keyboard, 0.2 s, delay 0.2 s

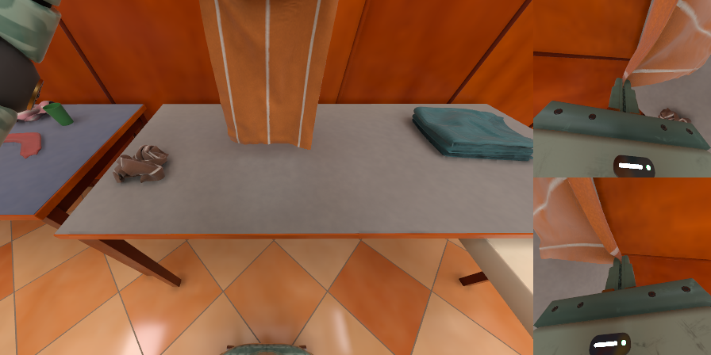R 134 -16 499, -1 57 82, 1 -82 57, 2. L -123 -16 500, 0 57 82, 1 82 -57, 2. Base. Head 0 48. Camera 1216, 0 74 67, 100 0 0

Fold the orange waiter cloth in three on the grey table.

R> d1 f8 w8 i1 x1 L> a1 f8 w9 i1 x2
